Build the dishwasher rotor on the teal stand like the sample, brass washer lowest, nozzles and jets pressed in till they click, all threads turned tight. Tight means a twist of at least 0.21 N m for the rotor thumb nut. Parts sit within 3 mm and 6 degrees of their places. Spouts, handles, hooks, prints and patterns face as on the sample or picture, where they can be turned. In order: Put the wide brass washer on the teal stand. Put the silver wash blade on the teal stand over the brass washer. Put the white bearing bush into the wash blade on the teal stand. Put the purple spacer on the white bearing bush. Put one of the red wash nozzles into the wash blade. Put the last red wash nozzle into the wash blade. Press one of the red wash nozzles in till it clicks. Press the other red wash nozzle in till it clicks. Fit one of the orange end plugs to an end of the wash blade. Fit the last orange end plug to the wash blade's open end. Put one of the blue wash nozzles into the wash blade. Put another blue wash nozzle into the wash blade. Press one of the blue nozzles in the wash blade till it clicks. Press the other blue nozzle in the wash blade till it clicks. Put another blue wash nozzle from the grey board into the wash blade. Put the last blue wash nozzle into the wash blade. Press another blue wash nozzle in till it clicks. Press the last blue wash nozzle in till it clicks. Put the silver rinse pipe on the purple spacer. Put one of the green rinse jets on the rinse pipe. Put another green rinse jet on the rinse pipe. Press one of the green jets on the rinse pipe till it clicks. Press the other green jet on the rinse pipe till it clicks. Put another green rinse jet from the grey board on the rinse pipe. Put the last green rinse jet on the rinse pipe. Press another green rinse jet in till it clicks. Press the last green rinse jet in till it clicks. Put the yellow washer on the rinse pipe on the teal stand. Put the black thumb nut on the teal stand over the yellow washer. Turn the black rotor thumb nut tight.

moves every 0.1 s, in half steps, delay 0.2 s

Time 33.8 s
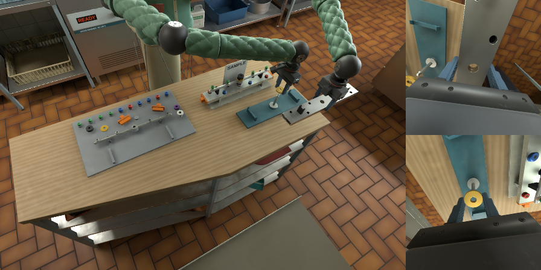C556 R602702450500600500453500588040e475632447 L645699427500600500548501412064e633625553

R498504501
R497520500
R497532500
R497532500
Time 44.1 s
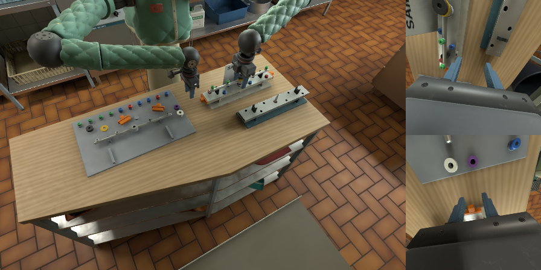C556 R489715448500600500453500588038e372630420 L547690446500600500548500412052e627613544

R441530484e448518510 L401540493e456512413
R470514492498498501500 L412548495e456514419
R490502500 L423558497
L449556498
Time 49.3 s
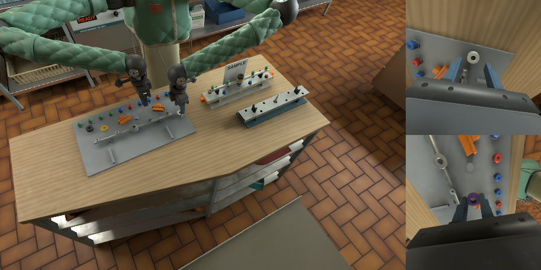C556 R439711431500600500452500588026e316632442 L481721431500600500547500412052e586623487

L501520504
L500508503
L500502503
hold
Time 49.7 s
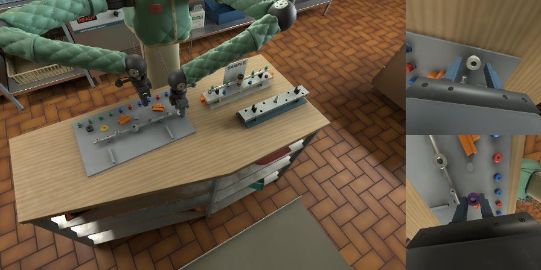C556 R440711431500600501452500588026e316632442 L481728431500600500548500412052e585628486

L502498503500500500460
L502498503500500500460
L501496502500500500460
L500496503500500500490
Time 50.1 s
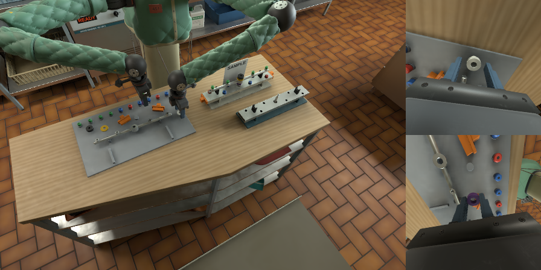C556 R439711431500600500452500588026e316632442 L480729431500600500548500412046e585628486

L500496503498500501490
L501498502498500501490
hold
hold
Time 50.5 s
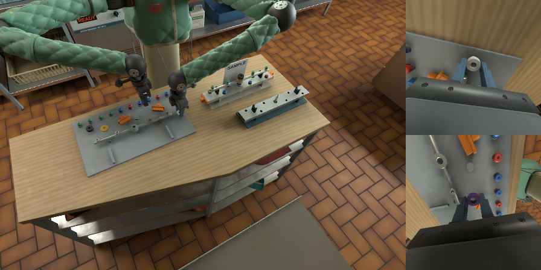C556 R440711431500600500452500588026e316632442 L480729431500600500548500412031e585628486

hold
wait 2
L501470504e493488498
R505496504 L502444503e498470504
R528494504 L511424505
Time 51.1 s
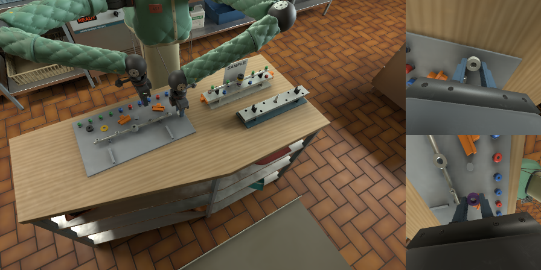C556 R440711431500600500452500588026e316632442 L481729431500600500548500412031e586628486

R554492506 L529426509
R584490506 L563444511
R599488507e601490449 L592468514e558494552
R612486508e611488449 L607480518e565494562
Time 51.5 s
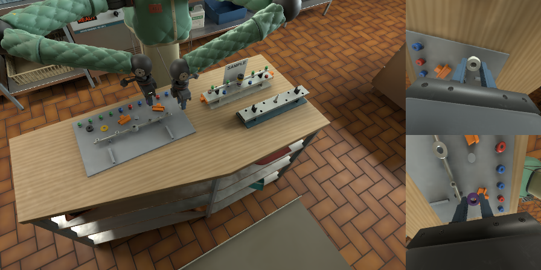C556 R447711432500600501452500588026e322631438 L484714432500600499547499412031e589620490

R610484509e613492455 L609482520
R606484509e612498460 L604484521
R604484506e611500466 L603482519
R605486508e612498470 L605482518
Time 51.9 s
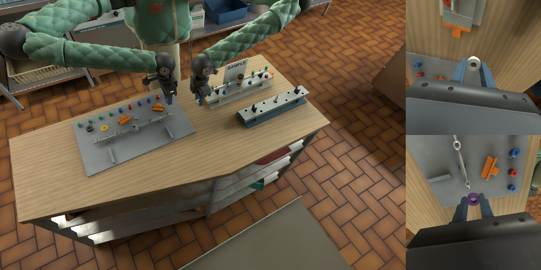C556 R470708433500600501452499588026e344628428 L507710435499600500548500412031e603617504

R606488509e616502475 L606484519
R605488508e612504480 L606484519
R609486507e615502485 L607482518
R607486508499502498500e612502490 L605482518
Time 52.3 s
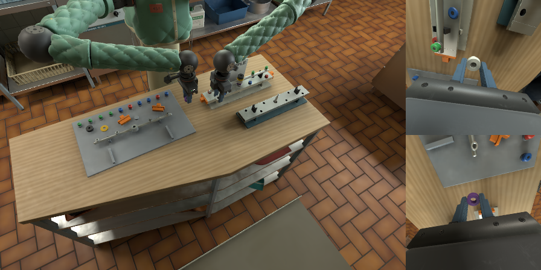C556 R493706434500600501452499588026e367626422 L529707439499600500547500412031e616617521

R605486508e608504495 L603484519
R604486506e609506500 L603484519
R604486506 L603482519
R604486506 L603482516
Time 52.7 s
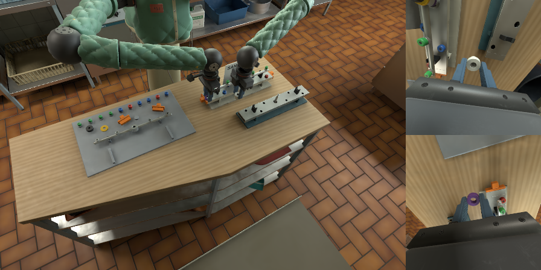C556 R516704435500600500453500588026e390624420 L553704442499600500547500412031e627619538

R604486506e608512513 L602482517e522514554
R605486505e612510518 L603482519e518510551
R604484506e611512523 L605482518e517510550
R602486507e608516525 L600484519e513514545
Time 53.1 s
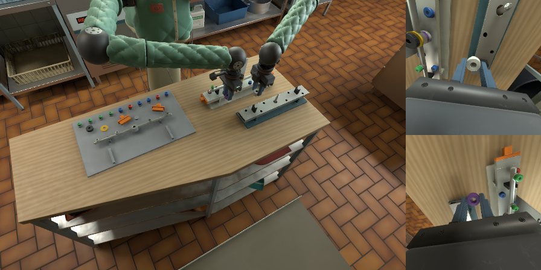C556 R540701436500600501453499588026e412625421 L576701446499600500547500412031e633621554

R596486507e603516529 L595482515e510516535
R581488506e590516528 L579484514e508512529
R555490504e565518522 L555490512
R527492503e542516514 L526490506
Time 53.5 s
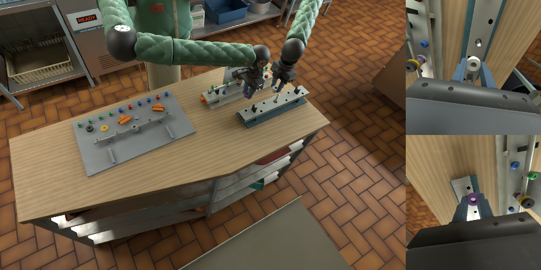C556 R562699437500600501453499588026e434625426 L598699449499600500548500412031e637623567

R504496499e523510508 L507494502
Re515514504 L496496501
hold
R500496503
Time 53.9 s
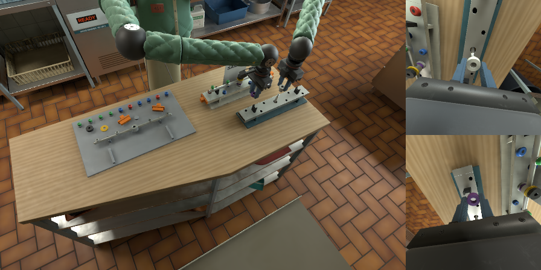C556 R567698437500600500453500588026e441626429 L603698450499600500547500412031e638624571

hold
hold
R496496501 L496496501
L493494500
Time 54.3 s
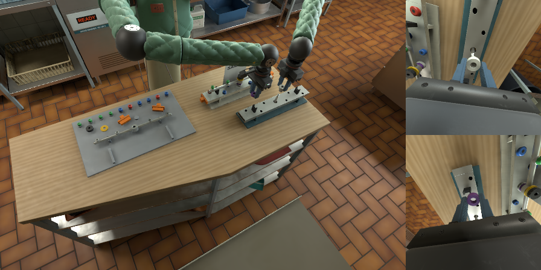C556 R568698437500600500453500588026e441626429 L603698450499600500548500412031e638624571

R494496502
hold
hold
R498496501
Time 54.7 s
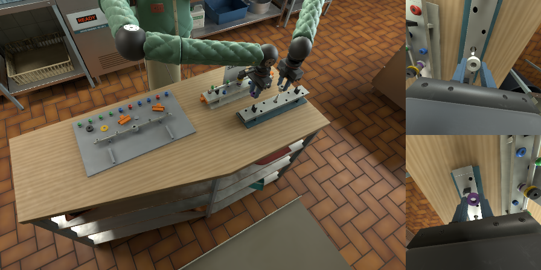C556 R567698437500600500453500588026e441626429 L603697450500600500547500412031e638624571

L497506502
L497522502502500499500
L497534502
L498534501
L498536501
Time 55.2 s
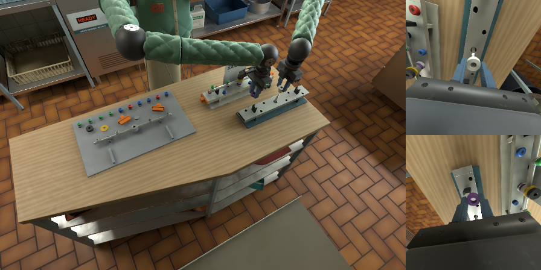C556 R567698437500600500453500588026e441626429 L603700450500600500548500412031e638625570

L498542501
L497546502e499516481
L497550502e497514475
L498540501
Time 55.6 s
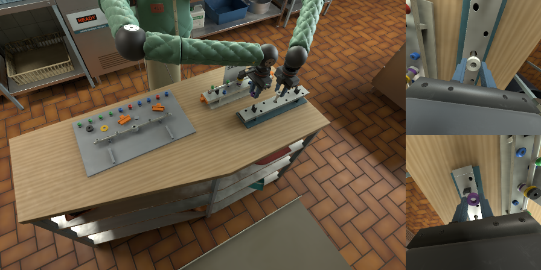C556 R567698437500600500453500588026e441626429 L603709450500600500548500412031e638628569

L498528501
L498514501
hold
hold
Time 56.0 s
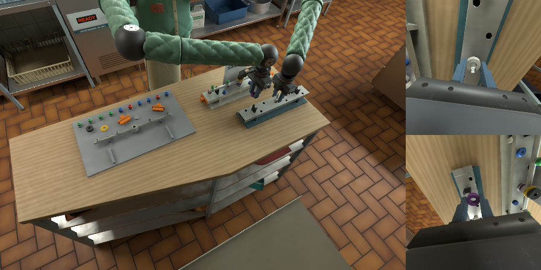C556 R567698437500600500453500588026e441626429 L603718450500600500548500412031e638630567

L498508501
L498516501
L500520503
L500522503
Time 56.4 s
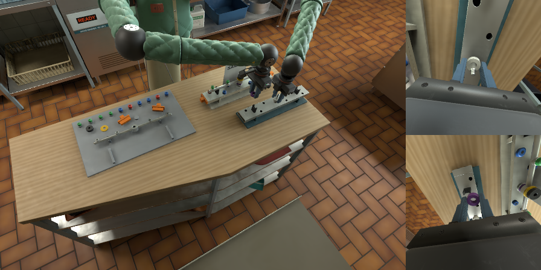C556 R567698437500600500453500588026e441626429 L603719450500600500548500412031e638630567

L500522503
L498522501
hold
L500520503
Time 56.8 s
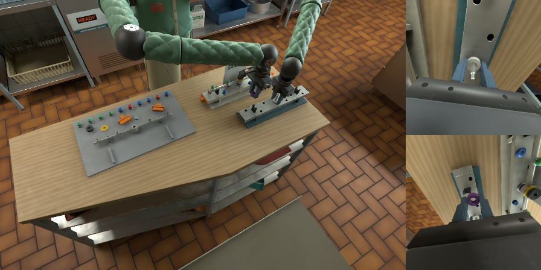C556 R567698437500600500453500588026e441626429 L603722450500600500547500412031e638632567

hold
hold
hold
L500508503
L500500503
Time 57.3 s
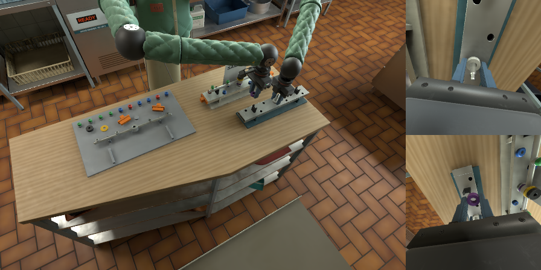C556 R567698437500600500453500588026e441627429 L603722450500600500547500412031e638632566

L498498501
L498498501500500500515
hold
hold
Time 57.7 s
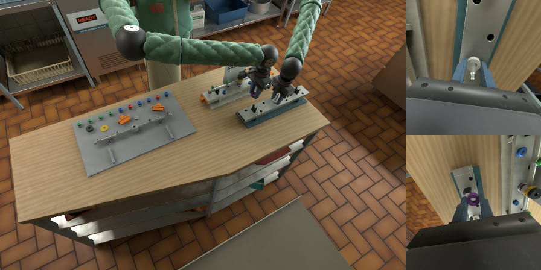C556 R567698437500600500453500588026e441627429 L603722450500600500547500412031e638632567

hold
hold
hold
L497496502
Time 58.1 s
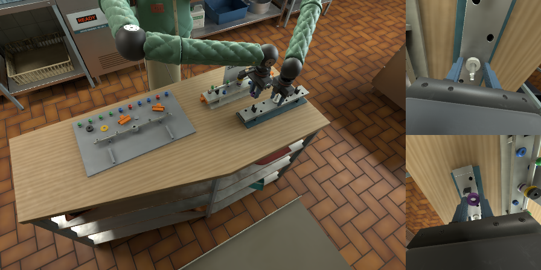C556 R567698437500600500453500588026e441626429 L603722450500600500547500412046e638632567

hold
hold
L497472502e496490488
L498444504500500500496
L498420514
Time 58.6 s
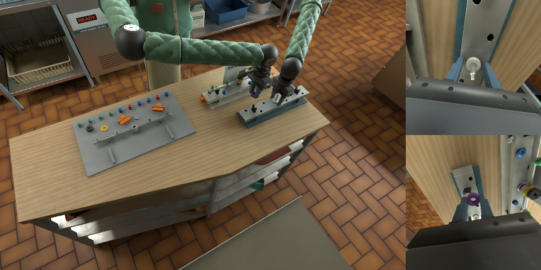C556 R567698437500600500453500588026e441626429 L603722450500600500547501412046e638632567

R501496504 L497414530
R524500512 L498432561500500497500e507492550
R551502522 L498460588e510502575
R580506531 L498480606500500500500e509516587
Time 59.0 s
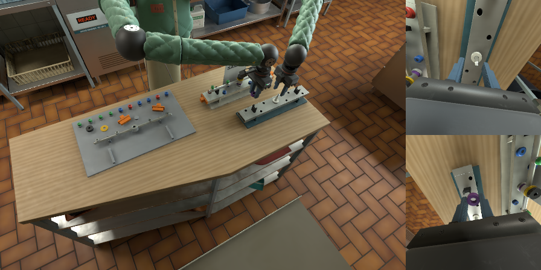C556 R568698437500600500453500588026e441626429 L603706454500600500548500412042e639628573

R595506535 L499490607
R601508537e615528562 L497494608
R600508536e612528569 L495494608
R581504530e596526564 L495494608
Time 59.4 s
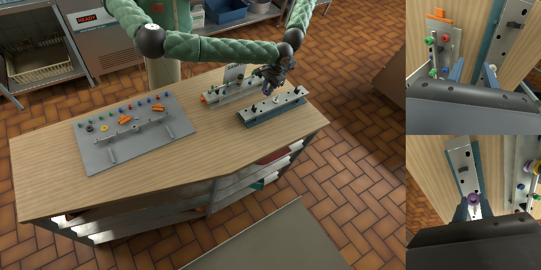C556 R586700444499600501453499588026e457629436 L603703476500600500547499412042e641631593

R556502523 L495498608
R528498512 L494514604
L496530592
R497498500 L497534571
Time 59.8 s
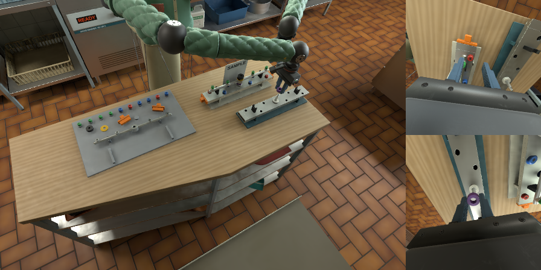C556 R602702449500600500453500588026e474632447 L603703499500600499547499412042e640640617

L498530548
L498516524
hold
hold
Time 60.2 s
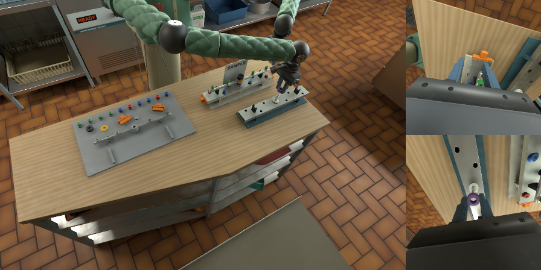C556 R602702449500600500453500588026e475632448 L603710513500600500548500412042e636648633

hold
L497496502
hold
hold
R496496501
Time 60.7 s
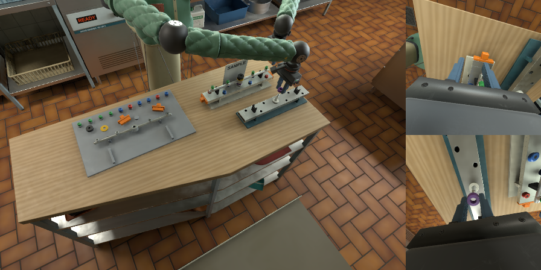C556 R603702449500600500453500588026e475632448 L603710513500600500548500412042e635649635

hold
hold
hold
R498514504
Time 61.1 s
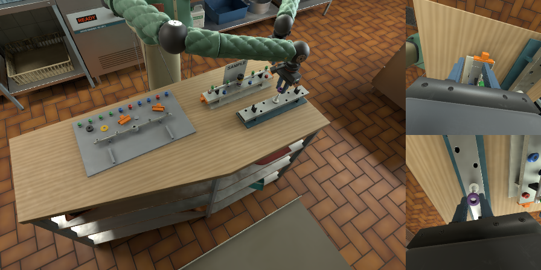C556 R602702449500600500453500588026e475632447 L603710513500600500547500412042e635649635

R499532506
R501542504
R498540501
R496546501e522534514
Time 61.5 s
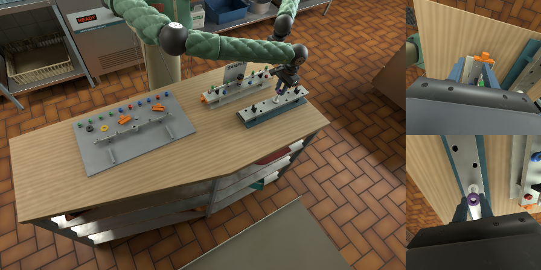C556 R603707450500600500453500588026e475635448 L603710513500600500547500412042e635649635

R496548501
R498540501
R497526502
R496508501
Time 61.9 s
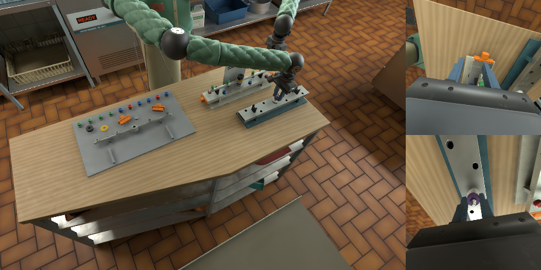C556 R603717450500600500453500588026e476640448 L603710513500600500547500412042e635649635

hold
hold
R498496501500500500515
hold
hold
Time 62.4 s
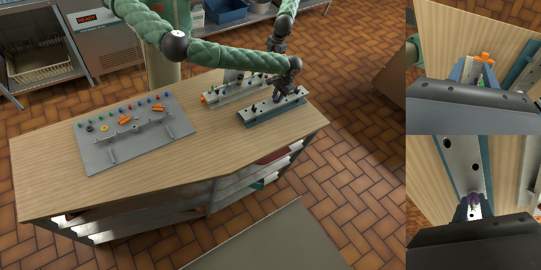C556 R603720450500600500453500588026e476642448 L603710513500600500547500412042e635649635

hold
hold
hold
R494470502
R488442501e506478505
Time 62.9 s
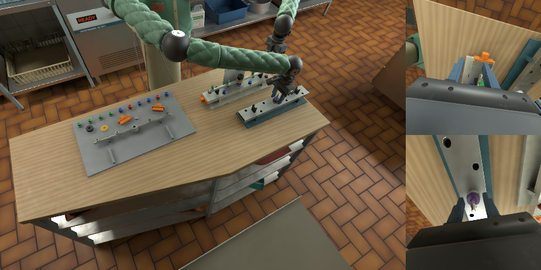C556 R603720450500600500453500588041e477642448 L603710513500600500547500412042e635649635

R467422499e489462491
R443420500e461462474 L494492499
R418432496e439466460 L482472496
R401444493e425466455 L465448489
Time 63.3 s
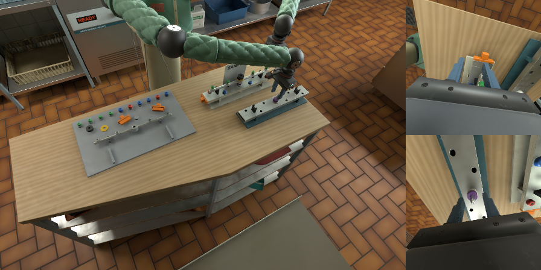C556 R599708450500600500453500588041e473636446 L603710513500600500547500412042e635648635

R394456493e421474456 L440436479
R390458496e418478458 L421434473
R392462497e416482462 L406440469
R392464497e418478468 L399448467
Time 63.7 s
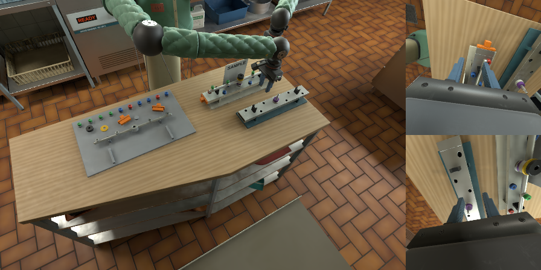C556 R578697448501600500453501588041e455626435 L594700510500600500547500412042e637646629

R390464496 L395456465e512442395
R390472496 L394468463e508436393
R388490495 L389480462
R386510496 L389490462
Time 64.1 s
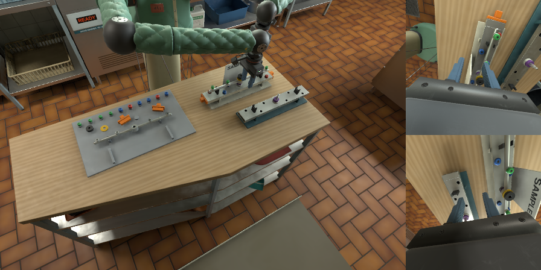C556 R556690447501600500453501588041e434619427 L573690503501600500548500412042e640635611

R389522497e410514479 L389496462
R389526497e411514483 L389498462
R389524497e408518486 L390498464
R388526495e406520489 L388502465
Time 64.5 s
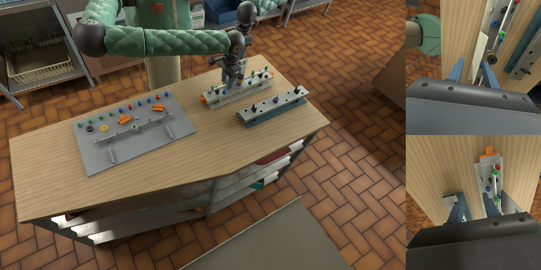C556 R532692446501600500453500588041e411619422 L549689494501600500548500412042e639622584

R388524495e405516495 L389508462
R388524495 L389516462
R389524497 L391526463e443486361
R390524496 L395536465e438492367
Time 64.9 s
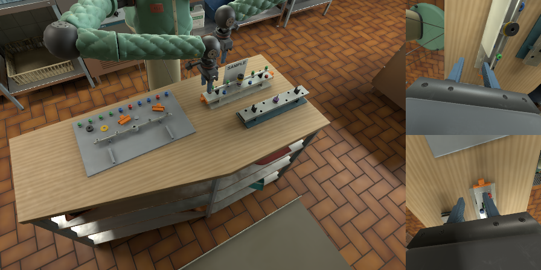C556 R509698445500600500453500588041e389621420 L526690486501600500548500412042e631612555

R389524497 L396542467e432504369
R389524497 L398542465e427514375
R390522496 L398540465e420518380
R392524497 L398540465e418522387
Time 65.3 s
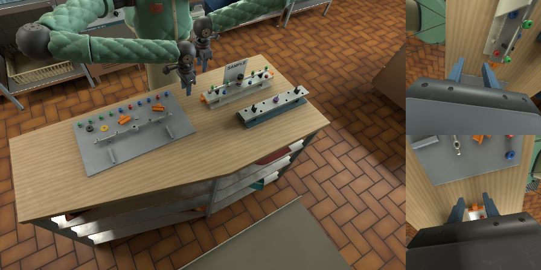C556 R485704444501600500453500588041e366624422 L503699478501600500548500412042e617609526

R392524497 L398540468e415526394
R389524497 L396542467e411532399
R393524496 L401540466e412532410
R392526497 L399542467e408538414
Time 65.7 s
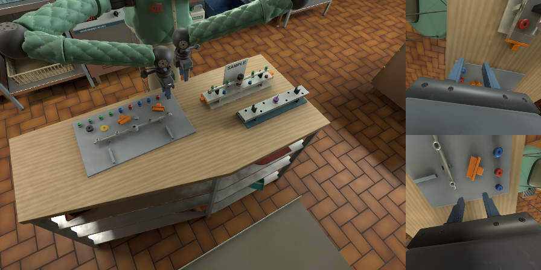C556 R462710443501600500453500588041e342628429 L481708471501600501548500412042e599612501

R393522496 L402540467e409538423
R393524496 L405540468e409542430
R394524498 L421532473e424534447
R397522498 L441522481
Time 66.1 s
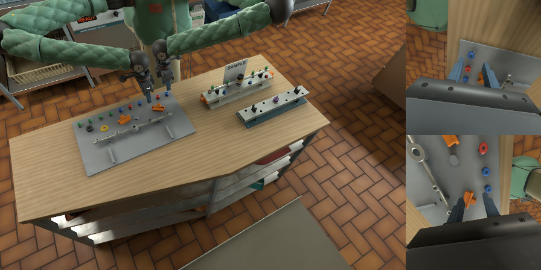C556 R438716442501600500453500588041e318633441 L460717463501600501547500412042e578618483

R417516498 L471510491
R440512499
R470506500 L504498502
hold
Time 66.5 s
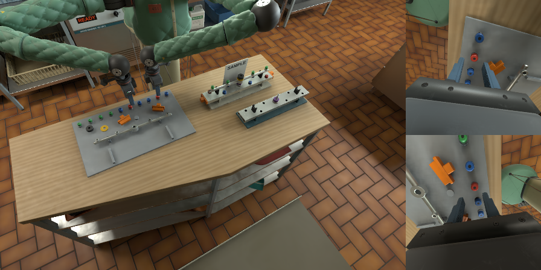C556 R418720441501600500453500588041e298639456 L449722460501600500548500412042e566622475

hold
hold
hold
hold
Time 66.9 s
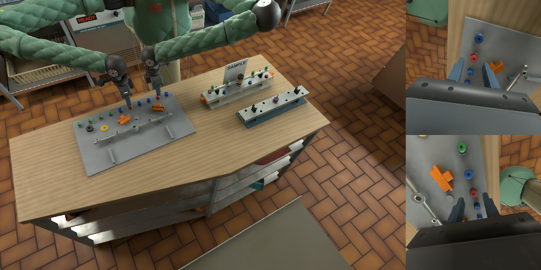C556 R416721441500600500453500588041e294640460 L449722459500600500547500412042e566622475

R502496503
R505496504 L504496505
R505498504
hold
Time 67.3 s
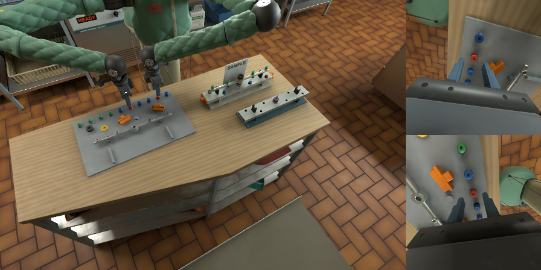C556 R416721441500600500453500588041e294640460 L449722460500600500547500412042e566622475

hold
R502516503e509502491 L500516500
R502534503498500501500e511506487 L500534497
R502540503 L502540499
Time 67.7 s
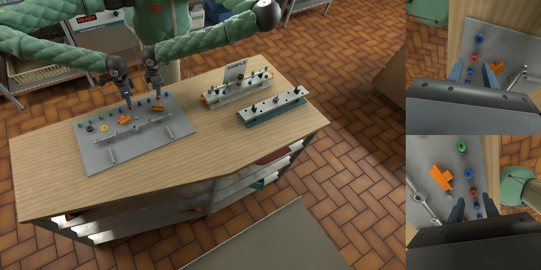C556 R416722441500600500453500588041e295640459 L449722460500600500547500412042e566622475

R502536503 L503536500
R501524504 L501522502
R500510503 L500508503
L501502504
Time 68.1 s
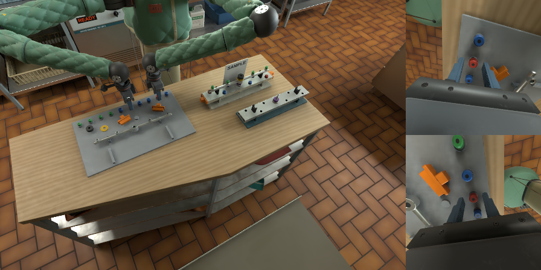C556 R416730441500600500453500588041e296642458 L450730459501600500547500412042e565627474

hold
hold
R503496500500500500460 L501496502501500502460
R501496502500500500460 L501496502501500502460
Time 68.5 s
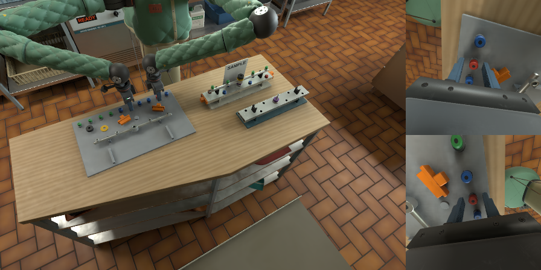C556 R416731441500600500453500588041e296642457 L449731459500600500547500412042e565629473

R502498503500500500460 L501498502498500501460
R501498504500500500466 L500498503498500501479
L500498503500500500500
hold
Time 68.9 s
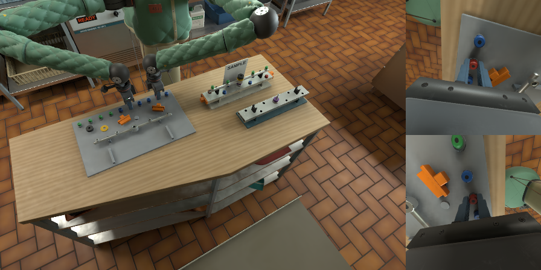C556 R416731441500600500453500588018e296642457 L450731459500600500547500412018e566629474

L501498502
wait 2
R501470502 L501470502
R504440502 L504442502e506466508
R518422501 L514420505
